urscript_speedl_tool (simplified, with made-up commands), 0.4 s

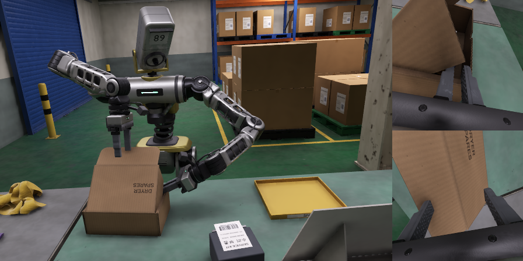R -261 334 879, -1 99 -14, -10 -14 -98, 80. L -140 492 890, -89 45 9, 10 0 99, 13. Base. Camera 587, -2 30 95, 100 5 0

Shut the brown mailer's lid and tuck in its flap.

right: speedl(in_tool([0.000, -0.052, 0.088, 0.07, -0.01, -0.01]), a=5)
right: rq_move(69)
left: speedl(in_tool([0.000, 0.000, 0.000, 0.00, 0.00, 0.00]), a=5)
left: rq_move(226)
set_base([0.000, 0.000, 0.000])
